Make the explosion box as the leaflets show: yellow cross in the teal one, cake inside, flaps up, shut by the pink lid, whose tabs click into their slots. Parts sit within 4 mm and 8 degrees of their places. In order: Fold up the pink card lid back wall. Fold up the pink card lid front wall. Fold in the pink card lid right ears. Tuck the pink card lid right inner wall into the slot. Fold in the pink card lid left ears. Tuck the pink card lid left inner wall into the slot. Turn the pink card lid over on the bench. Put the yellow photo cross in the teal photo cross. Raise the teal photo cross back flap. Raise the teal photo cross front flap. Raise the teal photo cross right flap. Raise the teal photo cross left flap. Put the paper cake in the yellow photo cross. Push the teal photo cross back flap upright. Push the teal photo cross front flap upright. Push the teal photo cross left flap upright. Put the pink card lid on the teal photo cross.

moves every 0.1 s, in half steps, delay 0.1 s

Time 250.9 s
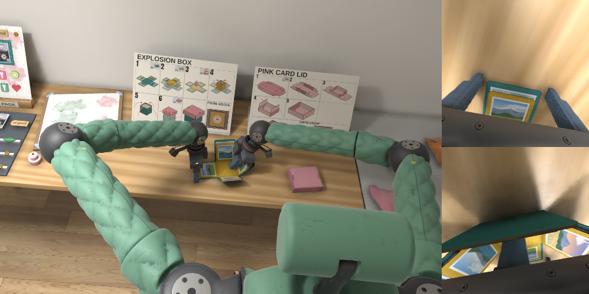C548 R531825512457590495513500401000e660737455 L496827507501600500488500599098e410712435

hold
L501502499500500500500
hold
L500496497499500504500
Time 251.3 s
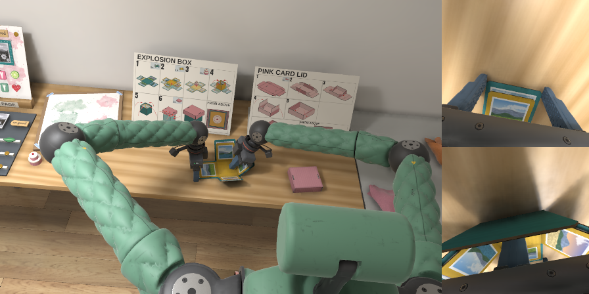C548 R531825512458590495513500401000e660737455 L496827507500600500488500599086e410712435

L501486499498500511500
R503512497 L504470498498500517500
L510454498498500517500e537470528
L520444499498500511500
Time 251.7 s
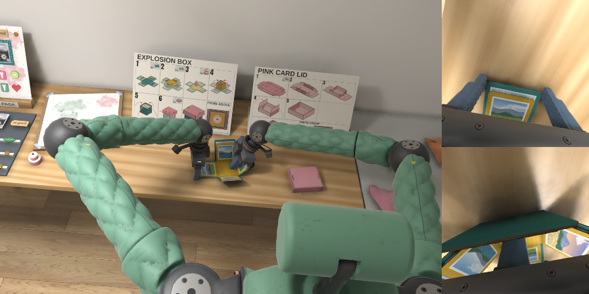C548 R531825512458590494513500401000e660737455 L496824507492600499487500599087e413710437

L531440501
L543440504501500493500
L551450506503500484500
L558462507505500480500e509504508
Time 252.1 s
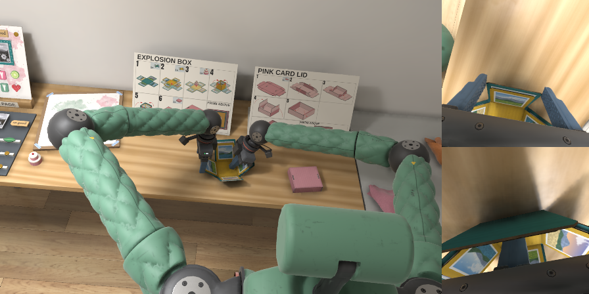C548 R531825512458590494513500401000e660737455 L502813508491600498487500599087e416703439

L564472507505500477500
L568484508503502476500
L564498507503502476500
L564508507505500477500e518532516
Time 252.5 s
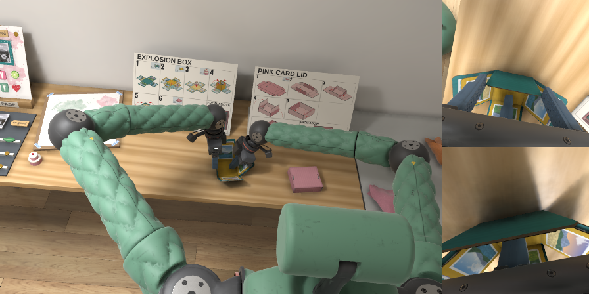C548 R531825512458590495513500401000e660737455 L515808509506600500488500599087e416704440

L560518506505500477500
L551520506502500480500
L537520504501500484500
L523514502501500490509
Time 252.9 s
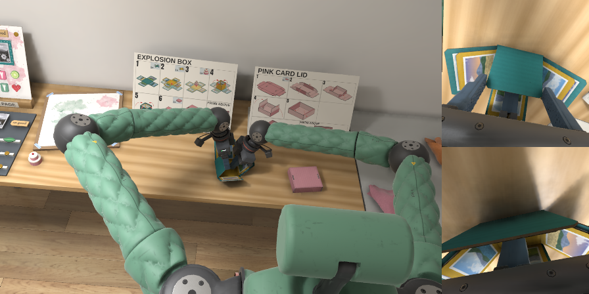C548 R531825512458590494513500401000e660738455 L526811511521598502487500599087e418710441

hold
hold
hold
hold
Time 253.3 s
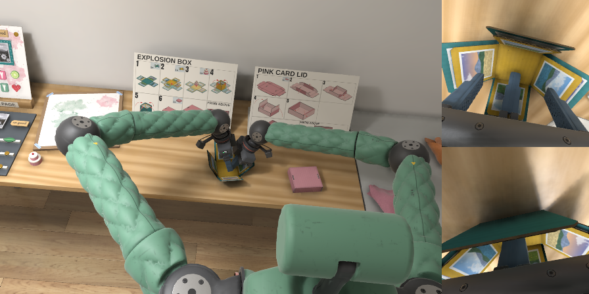C548 R531825512458590494513500401000e661738455 L528812511524597503487500599096e418712441

hold
hold
R501502496 L484468497
R503492497 L463442493500496500464
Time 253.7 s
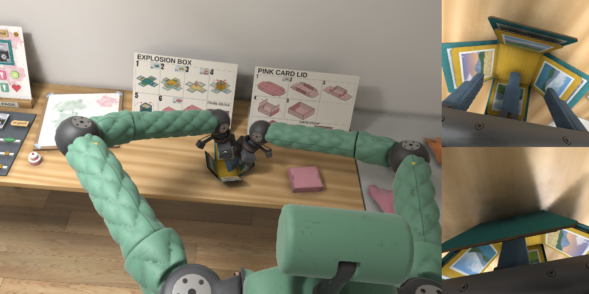C548 R531825512458590494513500401000e661738455 L528812511524597503488500599096e418712441

R503480497 L430440488499480501500e451478458
R504468496501500499500 L404458483496464502500e447482452
R510456498501500496500 L387476484493454505500e444490446
R515448498501500493500 L379492488492454506500e448500447
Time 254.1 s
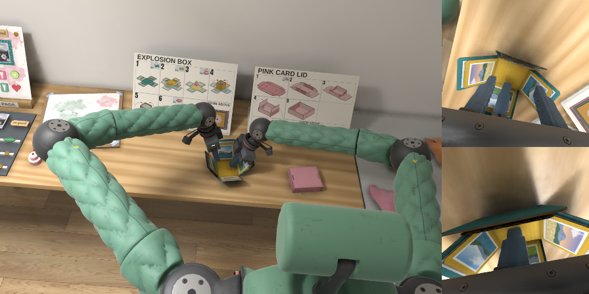C548 R532822512458591495513500401000e661735456 L514803510523597505474501597060e407707432

R518440501500500492500 L374502493493458505500e451506447
R521434503501500490540 L368504499496464504500e454508447
R526436502501500490540 L367504501496470504500e456508447
R534442501501500493540 L370502501496472504500e464514454
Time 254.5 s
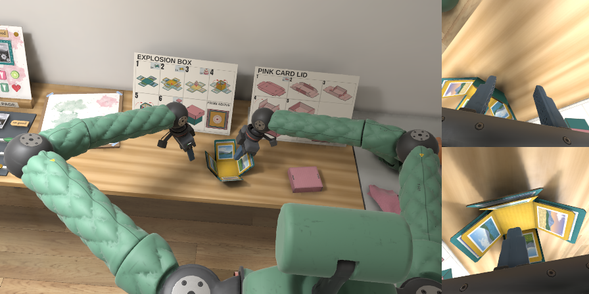C548 R536809512464593495513500401000e663726456 L485803509518598507445504583060e395706419

R548456503498500496540 L371502499496472504500e467514453
R564474507497500497540e528496490 L370502501496470504500e471510458
R573488512493500499540e531506487 L370502501496470504500e475510462
R570490521492500500540 L371500502496472504500e480508468
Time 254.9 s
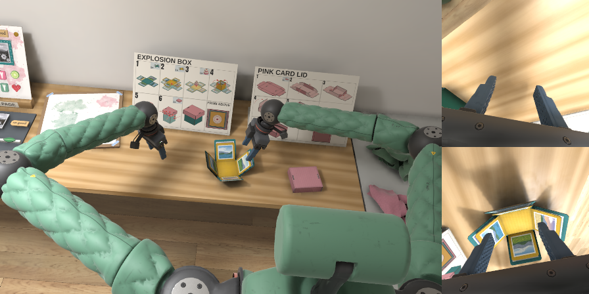C548 R546802513467594494513498401079e670721454 L457804510514599507428505570060e385708405

R557496535486500501522 L371504499496472504500e482514470
R542490552483500501500 L368502499496470504500e484510472
R524488557482500502500 L367502501496470504500e489508479
R517490553485502502500 L370502501496472504500e494508489
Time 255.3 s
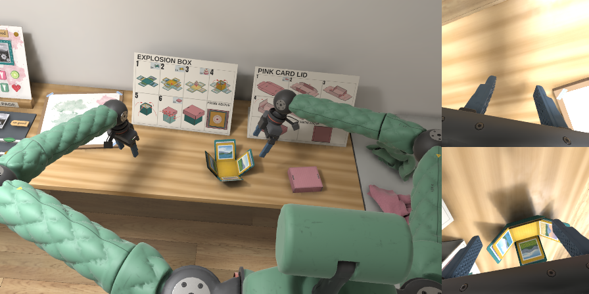C548 R556800522467593484513488402110e673722452 L430805510511599507415506553060e379709395

R512492543487502502500 L370500501496470504500
R509490529490500502500 L370500498496470504500
R506496511 L375500498496472504500e502510504
L372500498496472504500e505508513
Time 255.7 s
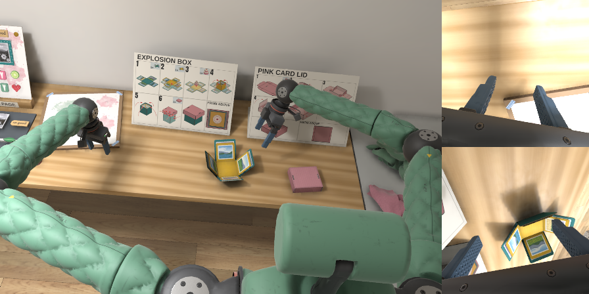C548 R558799530465591476512479403110e667725454 L403806511507600505406505534060e376711389

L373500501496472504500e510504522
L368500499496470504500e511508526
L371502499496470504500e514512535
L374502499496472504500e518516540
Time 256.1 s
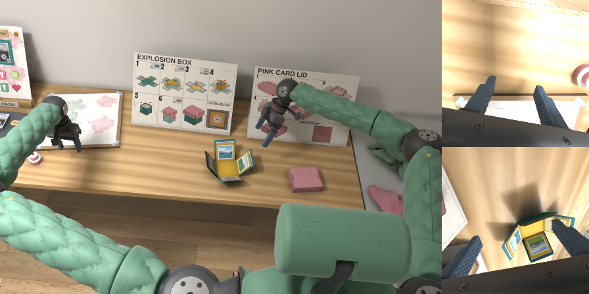C548 R559799530465591476512479403110e667725455 L376807512504600503401504514060e375712388

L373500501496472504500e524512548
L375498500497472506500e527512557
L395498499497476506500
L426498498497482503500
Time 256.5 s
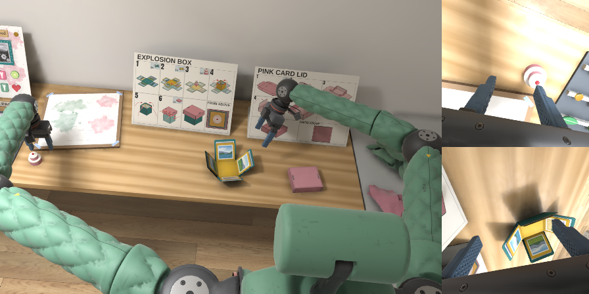C548 R558799530465591476512479403110e667725455 L349808513501600501400501494060e377713392

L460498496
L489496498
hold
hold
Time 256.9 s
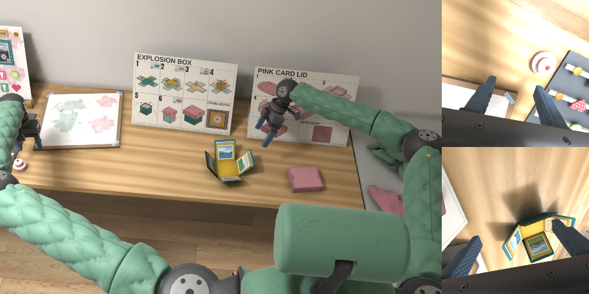C548 R558800530465591476512479403110e667725455 L342809513501600500401501488060e379715396

hold
hold
L492498488500480500497
L483502480500460500496
L476506473501446501500
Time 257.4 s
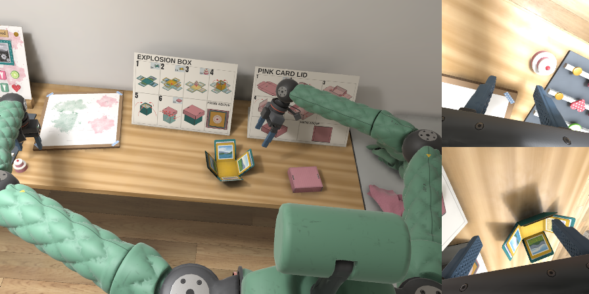C548 R558800530465591476512479403110e667725455 L341809512501600500401501483060e379715395

L473506473500444503500e508510518
L472508469499440501500e508508521
L473506473500442500500e510512522
L476512473500446500500e509516519
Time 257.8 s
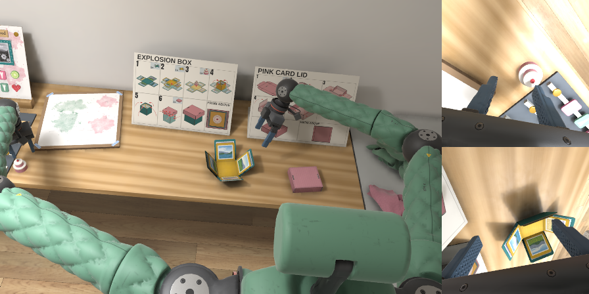C548 R558799530465591476512479403110e667725455 L335811507500600500416500446056e378715393

R501496499 L478516477500452500500
L488530484500468500500
L495544490
L503550494
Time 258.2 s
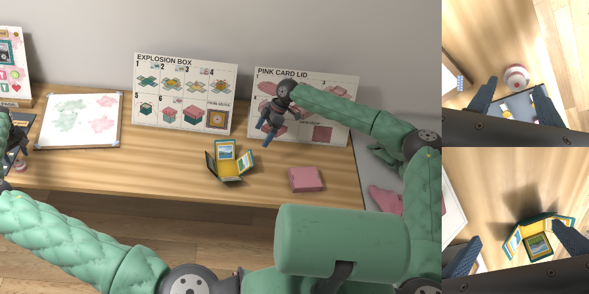C548 R558799530465591476512479403110e667725455 L330816503500600500438500422056e377717392

L503544497500500500497
L503524497
hold
L504494496501500501497
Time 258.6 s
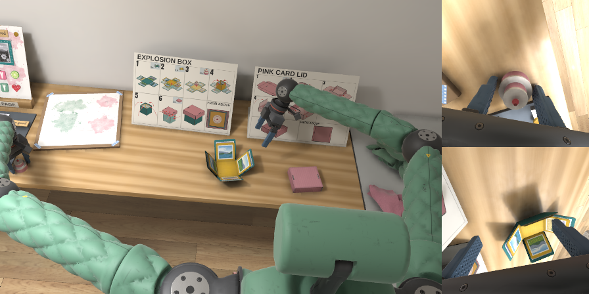C548 R558800530465591476512479403110e667725455 L330825503501600500439500421056e379721394

hold
L501494496500500500497
hold
L503496497500500500497
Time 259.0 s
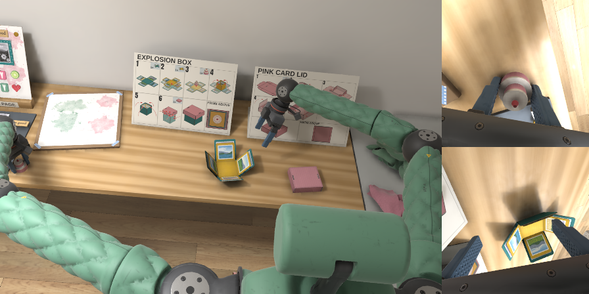C548 R558799530465591476512479403110e667725455 L330826503500600500439500421047e378721394

hold
hold
hold
hold
L503462497e511494524
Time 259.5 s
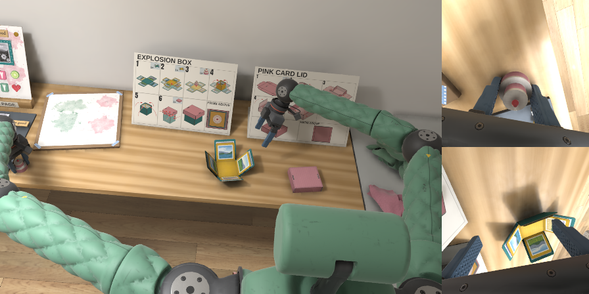C548 R558799530465591476512479403110e667725455 L330826503500600500439500421046e378721394

L506428497
L528408499500498500500
L561420498500494500500
L601446502500490500500
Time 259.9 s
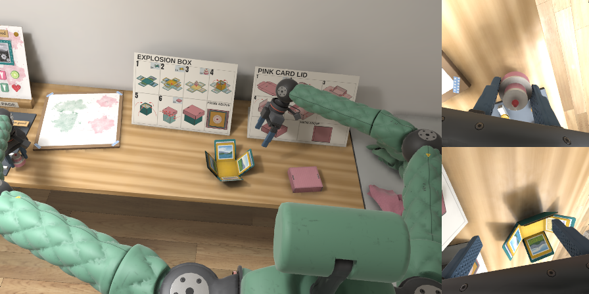C548 R558799530465591476512479403110e667725455 L332815503500600500439500421046e376716390

L628474502500486500500
L643488503500484500500
L643490503499484499500
L645490504499484499500
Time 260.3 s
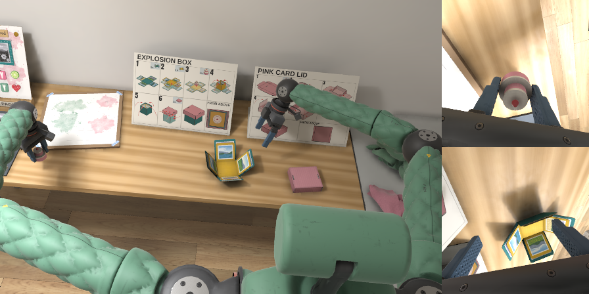C548 R559799530465591476512479403110e667725455 L356808504500600501447500415046e373713382

L643490503499484499500
L646492503500484500500e516492539
L644492501501484499500e518488543
L645488504501484499500e521488549
